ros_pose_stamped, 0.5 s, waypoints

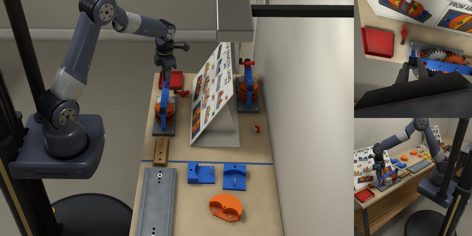R 406 350 934, 0 0 -100, 45 -89 0, 24. Base. Camera 528 -1120 2022, -4 75 -67, 100 4 -2
pose: {position: {x: 0.4056, y: 0.3497, z: 0.9336}, orientation: {x: -0.973, y: -0.230, z: -0.001, w: 0.002}}
gripper: {position: 0.0238}
base: {forward: 0.0000, left: 0.0000, turn_left: 0.000}

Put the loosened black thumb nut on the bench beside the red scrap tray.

pose: {position: {x: 0.4011, y: 0.3556, z: 0.9587}, orientation: {x: -0.990, y: -0.143, z: -0.001, w: 0.001}}
gripper: {position: 0.0148}
base: {forward: 0.0001, left: 0.0000, turn_left: 0.000}
